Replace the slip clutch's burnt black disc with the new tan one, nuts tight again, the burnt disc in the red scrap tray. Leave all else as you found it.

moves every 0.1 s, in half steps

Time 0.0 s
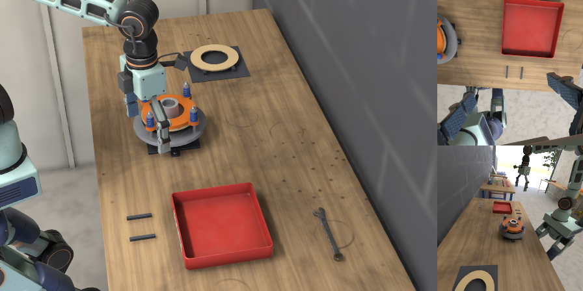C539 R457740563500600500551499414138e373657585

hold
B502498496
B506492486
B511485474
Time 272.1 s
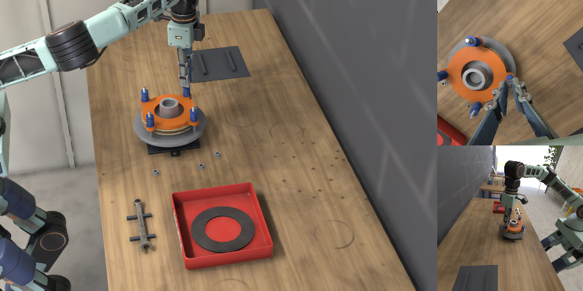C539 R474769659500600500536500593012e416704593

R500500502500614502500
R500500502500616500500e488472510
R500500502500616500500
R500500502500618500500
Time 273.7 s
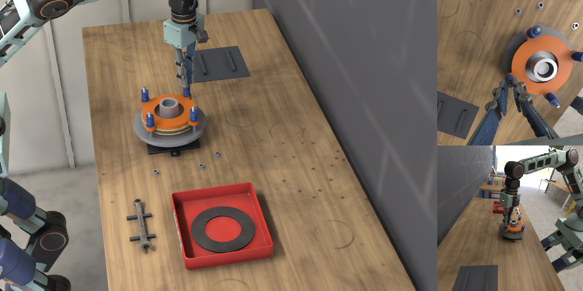C539 R474769659500600500429500430012e403681611

R500502500500618500500
R500502498500618500500
R500502498498616500500e490488526
R500502498498618502500
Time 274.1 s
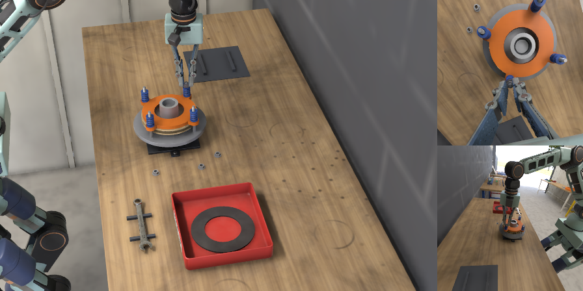C539 R474769659500600500401500511012e401678616

R500502498498616500500
R500502498498610500510
R500502498498568500509
R502502500500524500500e500500500
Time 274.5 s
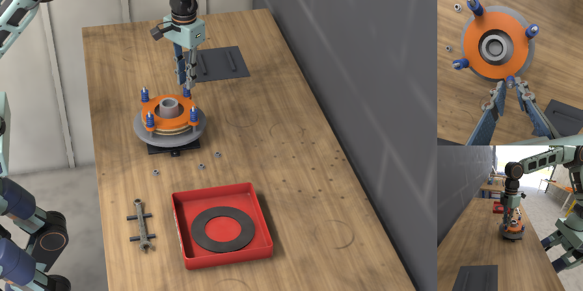C539 R474769659500600500427500569022e399676621

hold
R500500500
hold
hold
hold
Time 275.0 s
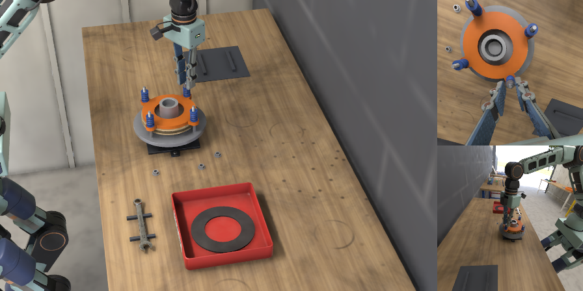C539 R474769659500600501427500569022e399676621

R500500500500450500500
R500500500500400500500
R502500500500382500500e513512471
R500498500502382500500
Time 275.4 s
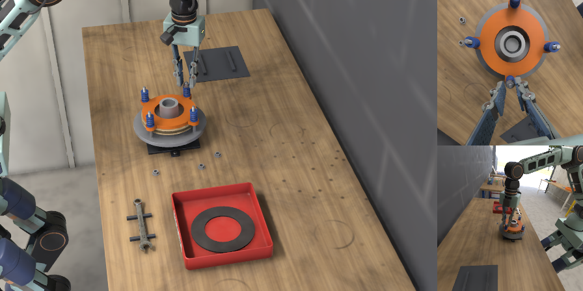C539 R474769659500600500401500516022e401678617

R500500500502384500500
R500500500500382500500e512516474
R500500502500382500500
R500500500502382500500e513518471
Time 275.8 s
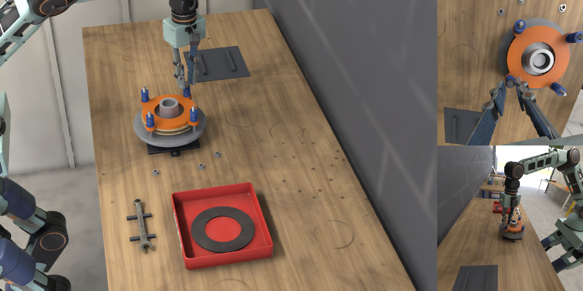C539 R474769659500600500425500433022e403681612

R500500500502382500500
R500500500500382500500e515520471
R500500500500384500500
R500500500502384500500
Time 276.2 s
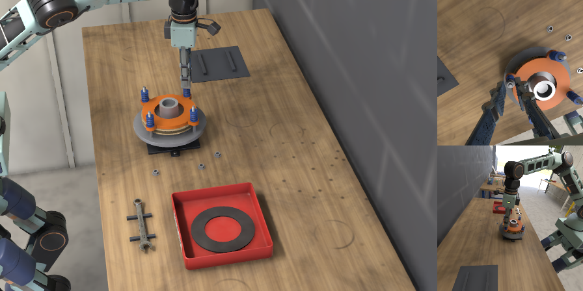C539 R474769659500600500505500400022e407685606

R500500500502382500500e514526475
R500500500500384498500
R500500500500384498500e516528477
R500500502500382500500
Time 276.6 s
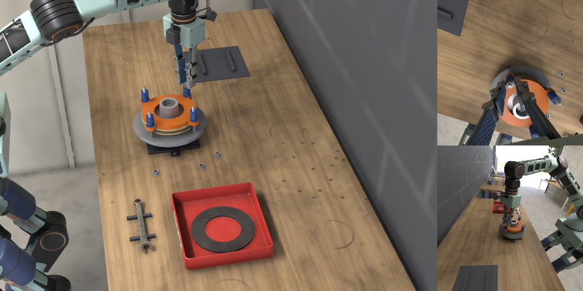C539 R474769659501600500580500441022e409690600

R500502500500382500500
R500500500500382500500e517530481
R500500500500382500500
R500502500500384500500
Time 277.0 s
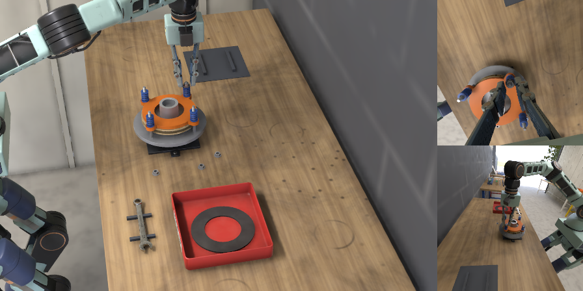C539 R474769659500600500597500526022e413697596

R500500502502382498500e514530485
R500498500502382498500
R500500498500382500500e514530487
R500500502500390500500
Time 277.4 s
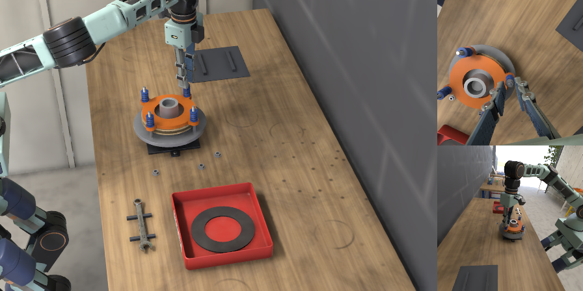C539 R474769659500600500540500592022e416703593

R500502502500432500500
R500500500500478500487
hold
R500500500
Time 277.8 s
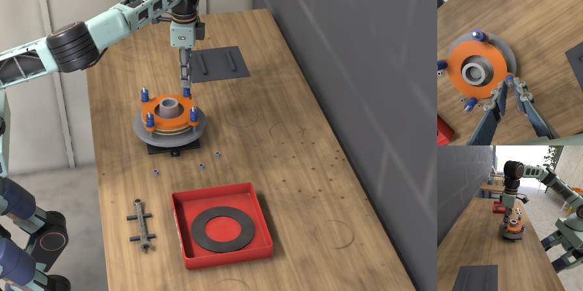C539 R474769659500600500511500599013e417705593

hold
R500500502500508500500
R500500502500548500495e496492503
R500500502500594500504
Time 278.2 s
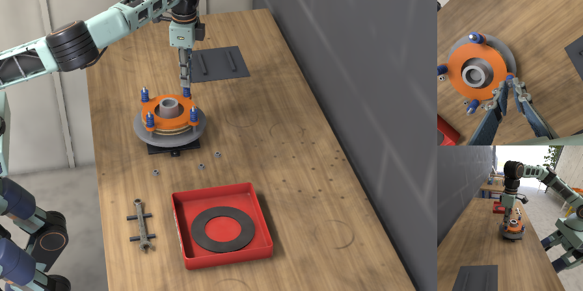C539 R474769659500600500526500597012e417704593

R500500502500614500500e487474508
R500500502500618500500
R500500502500618502500e488472514
R500502502498618502500
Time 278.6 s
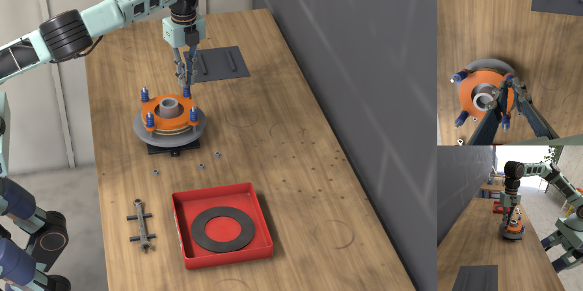C539 R474769659500600500591500542012e414698595

R500502502498620500500e487472517
R500502502500618500500
R500502502500618500500
R500502502500616502500e485476521
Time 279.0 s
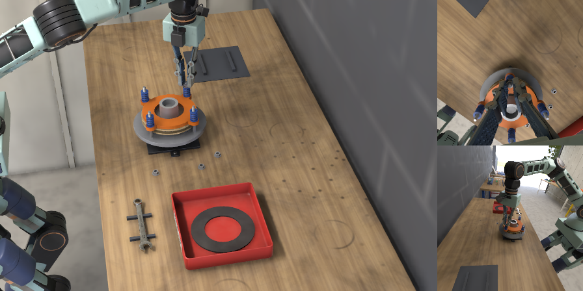C539 R474769659500600500589500454013e410691600

R500502502500616502500
R500502502500618500500e486476523
R500502502498616500500
R500502500498616500500e488478524
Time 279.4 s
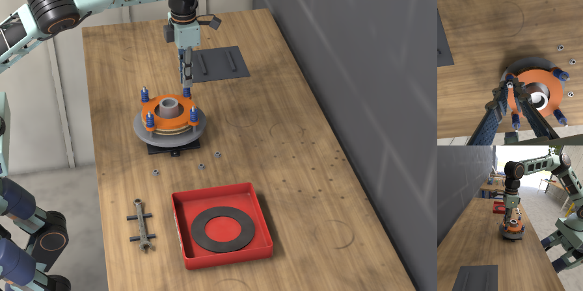C539 R474769659500600500521500402012e407686605

R500502500498616500500
R502502500500618500500
R502502500500618500500e486484525
R502502500498616500500
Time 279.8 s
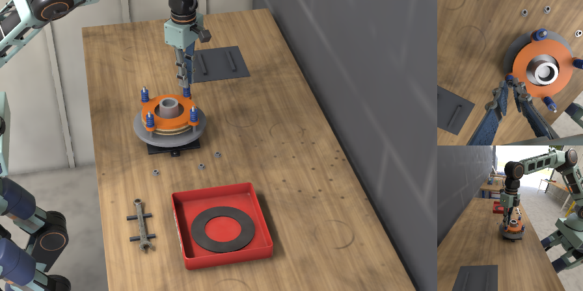C539 R474769659500600500437500423012e404681610

R500502500498616500500
R500502498498616500500e488486524
R500502498498618500500
R500502498498618500500
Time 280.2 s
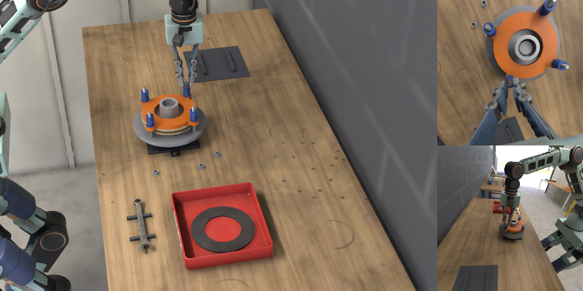C539 R474769660500600500400500501012e401678616

R500502498498618500500e490490524
R500502498498610500510
R500502498500568500509
R502502500500522500500
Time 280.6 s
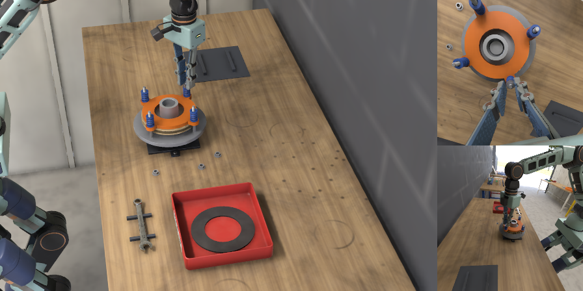C539 R474769659500600500427500568021e399676621

R500500500
R500500500500492500500
R500498500500452500500
R500500500500408500500e510508478
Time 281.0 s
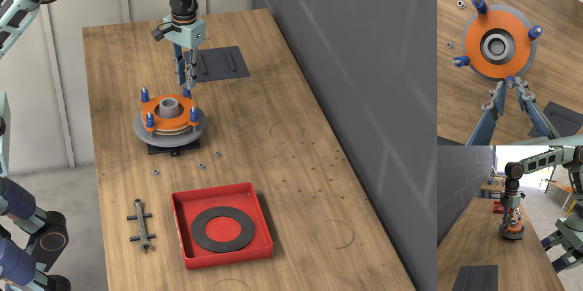C539 R474769659500600500418500557022e399677620

R500500502500390500500
R500500500502386500500
R500500500502386500500e511512472
R500500500502388500500
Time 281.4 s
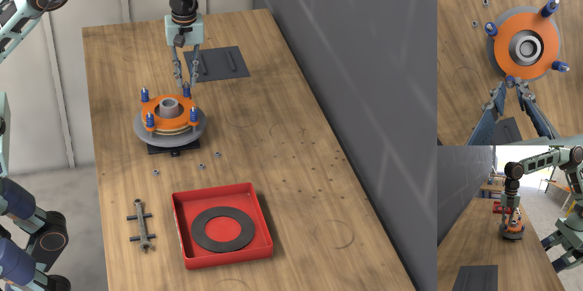C539 R474769659500600500403500476022e402679614

R500500500500386500500
R500500502500388498500e514518473
R500500502502388500500
R502500498502386500500
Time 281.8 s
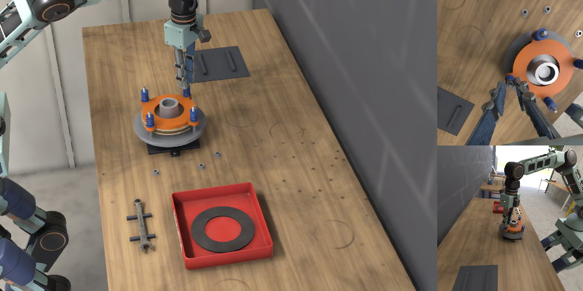C539 R474769659500600500455500411022e405683609

R500500500500386500500e514520475
R498500502500388500500
R500500500500388500500
R500500500502388500500e516526475
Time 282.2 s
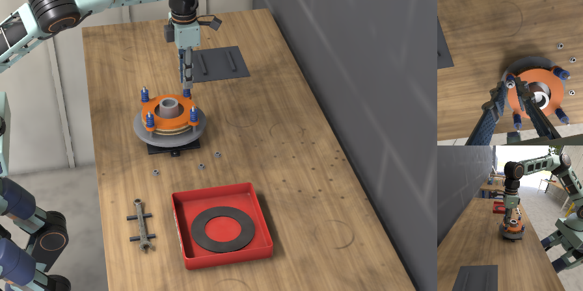C539 R474769659500600500539500408022e408687604

R500500500502386500500
R502500500500388498500e517528479
R500500500500386498500
R500500500500388500500
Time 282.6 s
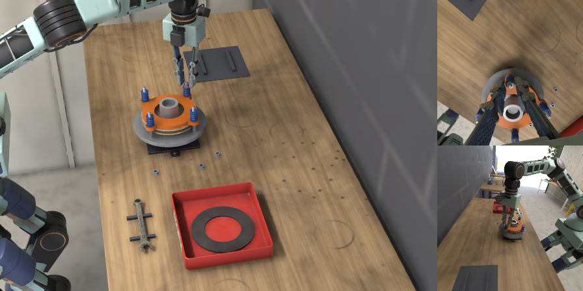C539 R474769659500600500595500469022e411693598

R500500500500386500500e515528483
R498500502500394500500
R500502500500436500500
R500500500500478500487
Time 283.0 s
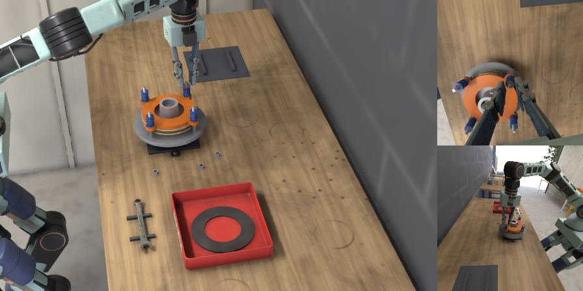C539 R474769659500600500592500539022e414698596

hold
R500500500
hold
hold
hold
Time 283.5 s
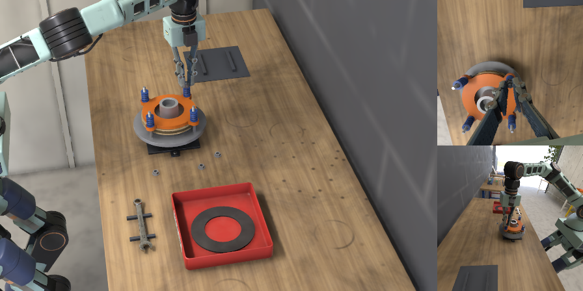C539 R474769659500600500592500540013e414698596

R500500500500548500495e494492503
R500500500500598500504
R500502500500614500500
R500502500498614500500e487474519
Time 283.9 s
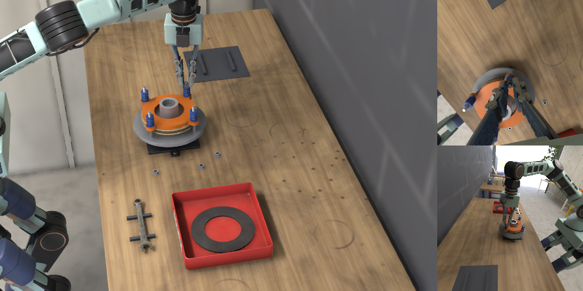C539 R474769659500600501599500483012e411693598

R500502500498614502500
R500502500500616502500
R500502500500616500500e485474521
R500502500498616500500
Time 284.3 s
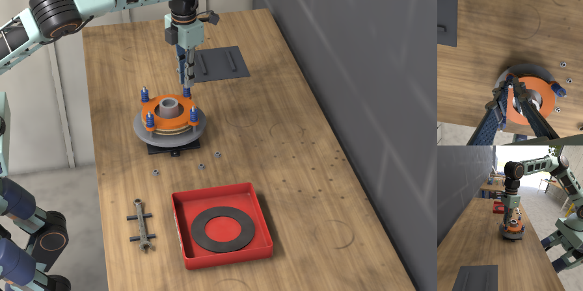C539 R474769659500600501550500413012e408688602

R500502500498614502500e488480524
R500502500498614502500
R500502500498614500500e486480523
R500502500498614500500
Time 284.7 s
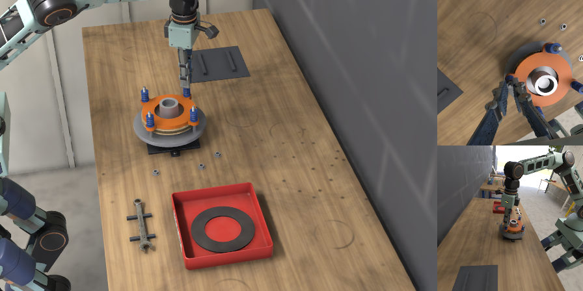C539 R474769659500600500466500406012e405683608

R500502500500614500500
R500502500498614500500e486484525
R500502500498616500500
R500502500498616500500
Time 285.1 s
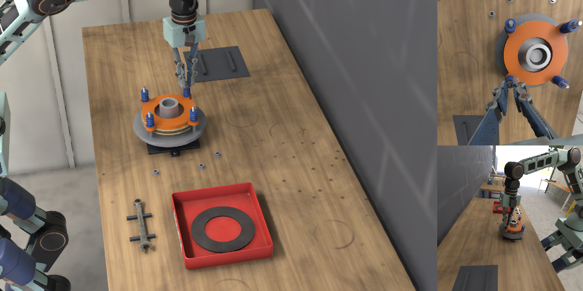C539 R474769659500600500406500466012e402679614

R500502500498616500500e488488524
R500502500498606500500
R500502500500566500500
R500502500500524500513
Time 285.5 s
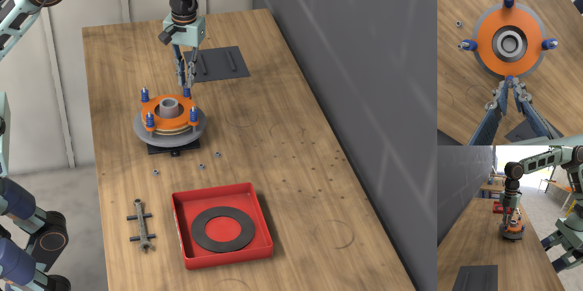C539 R474769659500600500407500537013e400677618

hold
hold
R500500500
hold
hold
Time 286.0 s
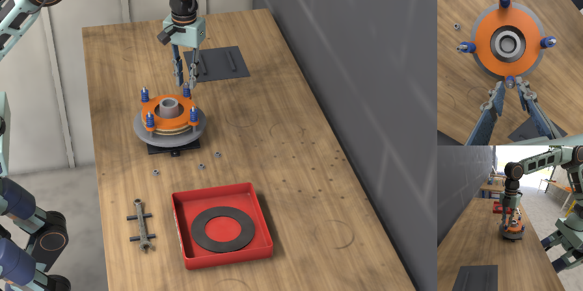C539 R474769659500600500408500538026e400677618

R502482498
R502466489500494500504
R509462460500470500500
R516468430500442500500
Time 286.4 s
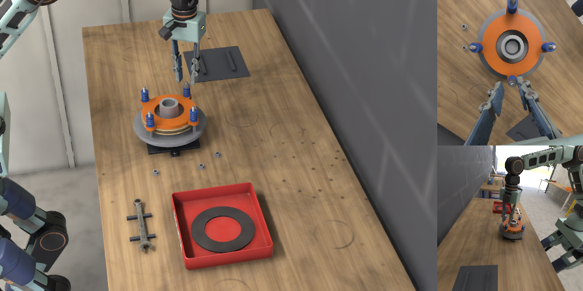C539 R475764656500600500404500529030e399676617

R522482405500422500500e497504440
R523494390502410500500e502512429
R526502382502406500500e502518431
R526502384500404500500e505522434
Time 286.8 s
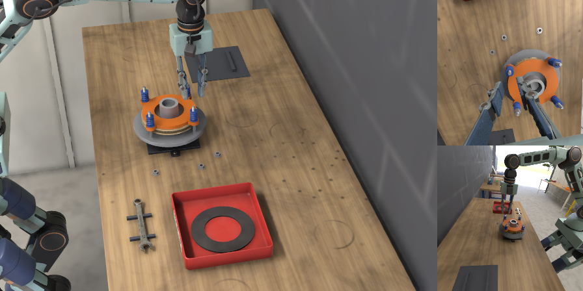C539 R480761632500600501406500465030e398678603

R524508394500406500500e507526438
R521520403500408500500e508528442
R514544429500420500500e510532452
R508570456500430498500e513534459
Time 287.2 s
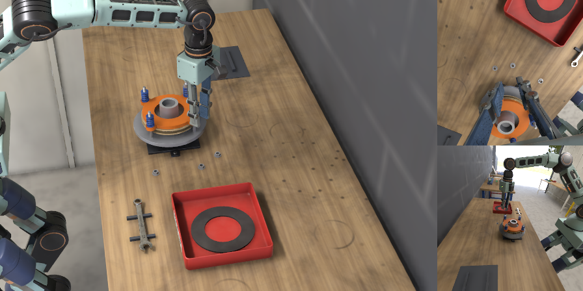C539 R484766611500600501448501414030e400684590

R504594479500438498500e518536466
R501602496500446498500e522538474
R500586502500460500500e519534482
R500556502500474500500e512522490
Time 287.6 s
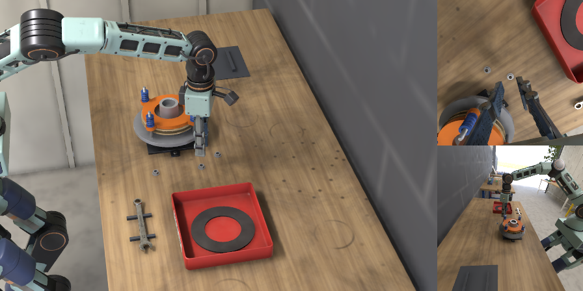C539 R485787609500600501486501401030e405693584

R498528500500486498500e505510495
Re500502498
hold
R500498500500500500500
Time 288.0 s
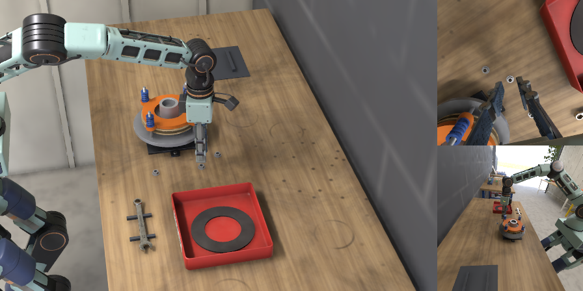C539 R485790609500600500493500400030e405694583

hold
R500502500
R500510500
R500520500
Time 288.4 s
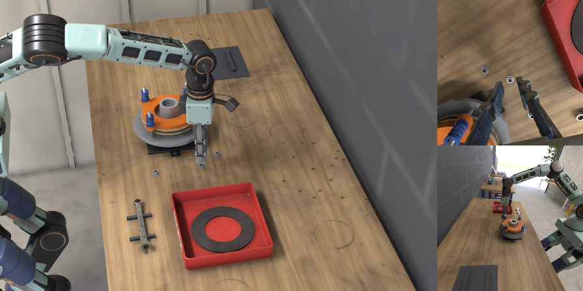C539 R485792609500600500493500400030e405694583

R500532500
R500538502
R500530502
R500516500
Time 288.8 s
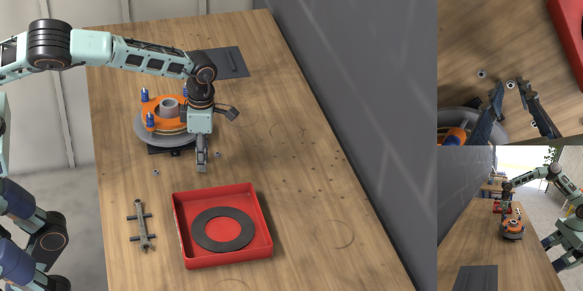C539 R485798609500600500493500400030e407697583

R498506498
hold
hold
hold
R502500500500500500479
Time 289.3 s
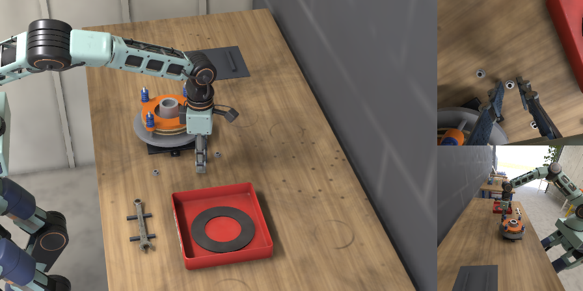C539 R484799609500600500493500400030e407697582

hold
hold
hold
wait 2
R500500500500500500495
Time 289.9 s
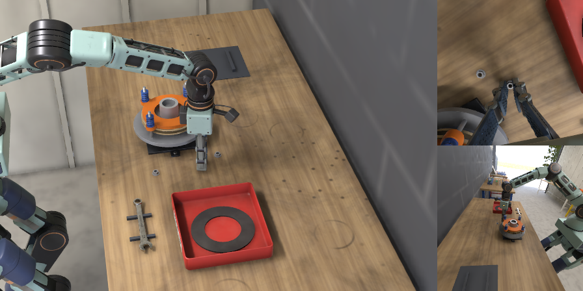C539 R485799609500600500493500400013e407697583

R500500500500500500504
hold
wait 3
R500480500500488500490
R500456500500474500500
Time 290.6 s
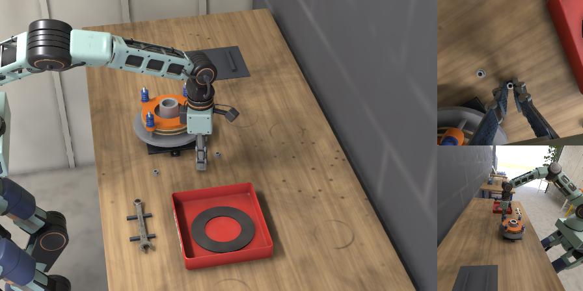C539 R485797609500600500496500400012e407697582

R500422500500454500500e484482493
R500398500500438500500e481480493
R500388498498432500500e481478497
R498390502500428500500
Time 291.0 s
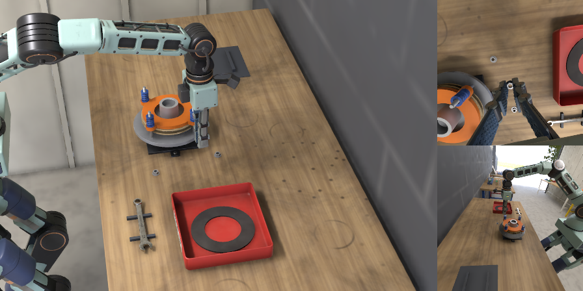C539 R484777609500600500538500407012e403692581

R487410506500426500500
R472432513500420500500
R456458524500412500500e473484485
R444480530500408502500e471490475
